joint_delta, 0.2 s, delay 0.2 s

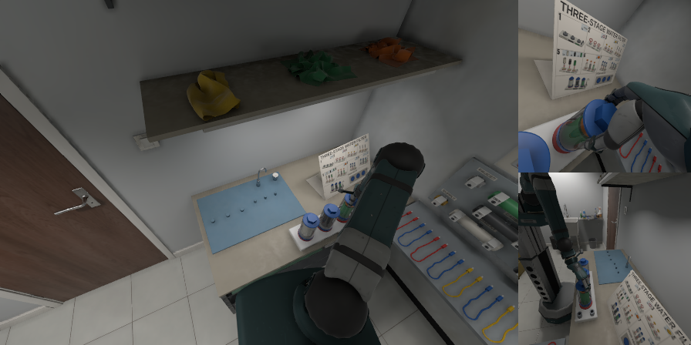R joints 45 63 95 -15 0, 499 -412 207, 0 0 -100, 71 -70 0, 72, tips 15 5 125, 24 92 126, 6 92 126. Torso joints 889. Base. Head -10 49. Camera 17 159 1078, 65 -11 -75, -17 -98 0

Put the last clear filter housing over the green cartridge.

R501527480494499485t501533496i499483500m500483498 B500500500
